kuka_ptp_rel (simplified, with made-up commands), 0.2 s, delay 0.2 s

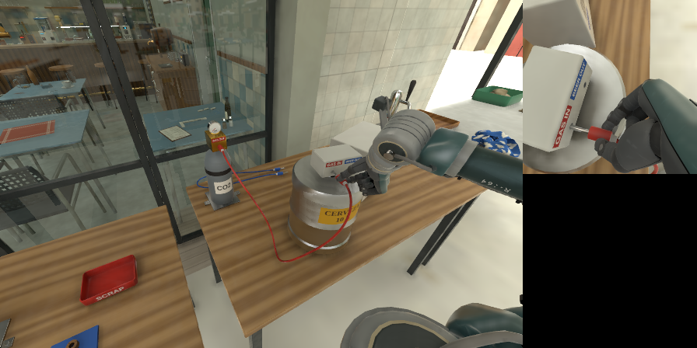R joints 77 128 -70 127 -103 75 -41, 291 -541 316, 69 9 -72, -40 -78 -48, 3, tips 17 34 124, 17 59 125, 7 45 63, -10 43 56, -22 42 51. Torso joints 729. Base. Head -44 36. Camera 113 -67 667, 58 -56 -59, -70 -72 0

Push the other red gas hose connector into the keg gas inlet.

PTP_REL {A1 0.26, A2 1.44, A3 -0.29, A4 1.20, A5 0.24, A6 -0.32, A7 -0.15}
GRIP(0.0)
